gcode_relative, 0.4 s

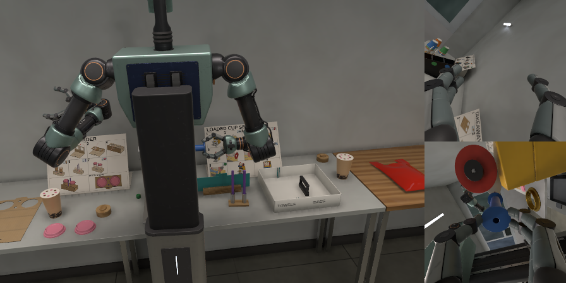R 318 -126 1060, -10 99 -1, -26 -3 -97, 42, tips 0 -29 145, 12 28 146, -12 31 146. L 333 534 1303, 22 97 10, 66 -22 72, 115, tips 0 67 145, 12 -65 147, -12 -65 147. Base. Camera -1150 -119 1760, 91 -2 -42, -4 -100 -3

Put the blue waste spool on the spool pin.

T1 G91 G1 X-1.2 Y10.5 Z0.0 A0.0 B0.0 C0.0 S27.1
T2 G91 G1 X0.0 Y0.0 Z0.0 A0.0 B0.0 C0.0 S115.1
